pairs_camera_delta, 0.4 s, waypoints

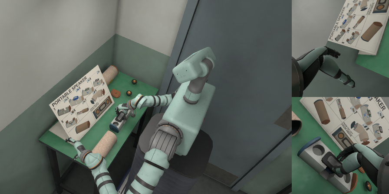R -159 114 1531, -18 68 72, -90 -40 15, 26, tips 13 20 105, 18 59 105, 4 58 105. L -381 271 1227, -71 33 62, 36 93 -7, 81, tips 13 10 103, 18 -89 104, 3 -89 105. Base. Camera 1263, 18 -68 -72

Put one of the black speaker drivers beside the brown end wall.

R: position x=+9 y=-33 z=+1 rotation rx=-0.4 ry=+1.9 rz=+1.9 grip=+6 thumb thumb_x=+0 thumb_y=-5 thumb_z=-1 index index_x=+0 index_y=+5 index_z=+0 middle middle_x=+0 middle_y=+5 middle_z=+0 | L: position x=+0 y=+0 z=+0 | base forward=+0 left=+0 turn_left=+0.0
